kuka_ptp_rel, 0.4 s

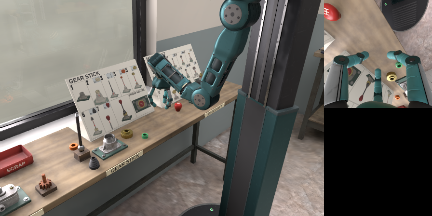R joints 64 10 106 -39 -100 -120, 179 -358 120, -1 0 -100, 72 69 0, 52, tips 0 -34 152, 29 17 152, -30 17 152. Torso joints 761. Base. Camera 720 752 739, -39 -80 -46, -90 43 2

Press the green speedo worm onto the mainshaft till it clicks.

PTP_REL {A1 -13.07, A2 -4.55, A3 -2.32, A4 1.25, A5 7.37, A6 1.71}
GRIP(52.5)
